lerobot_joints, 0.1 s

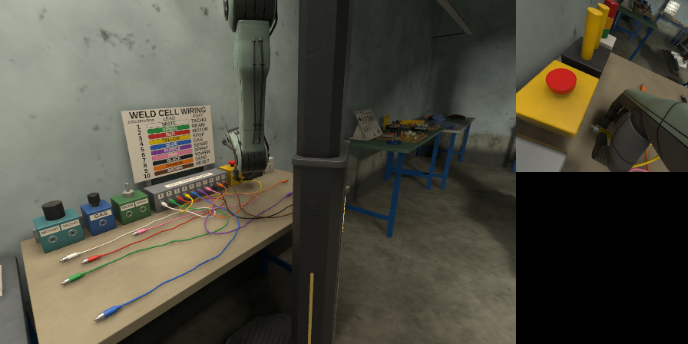R joints 55 3 96 -15 -83 70, 333 -405 30, 29 16 -94, -49 -82 -29, 1, tips 23 41 128, 25 69 131, 8 54 75, -14 52 67. Torso joints 774. Base. Camera -198 664 458, 36 -88 -30, -93 -37 -3
{"j1.pos": 55.1, "j2.pos": 3.3, "j3.pos": 95.5, "j4.pos": -15.2, "j5.pos": -83.4, "j6.pos": 69.9, "grip.pos": 1, "thumb_x.pos": 22.6, "thumb_y.pos": 41.3, "thumb_z.pos": 128.4, "index_x.pos": 24.6, "index_y.pos": 68.8, "index_z.pos": 130.5, "middle_x.pos": 7.9, "middle_y.pos": 54.3, "middle_z.pos": 75.2, "ring_x.pos": -14.2, "ring_y.pos": 51.9, "ring_z.pos": 66.7, "t1.pos": 773.6, "forward.pos": 0.0, "left.pos": 0.0, "turn_left.pos": 0.0}

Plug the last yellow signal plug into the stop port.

{"j1.pos": 55.0, "j2.pos": 3.4, "j3.pos": 95.4, "j4.pos": -15.2, "j5.pos": -83.4, "j6.pos": 69.9, "grip.pos": 0, "thumb_x.pos": 24.9, "thumb_y.pos": 48.2, "thumb_z.pos": 125.6, "index_x.pos": 25.6, "index_y.pos": 61.0, "index_z.pos": 125.9, "middle_x.pos": 8.0, "middle_y.pos": 53.8, "middle_z.pos": 75.5, "ring_x.pos": -14.2, "ring_y.pos": 51.9, "ring_z.pos": 66.5, "t1.pos": 773.6, "forward.pos": 0.0, "left.pos": 0.0, "turn_left.pos": 0.0}
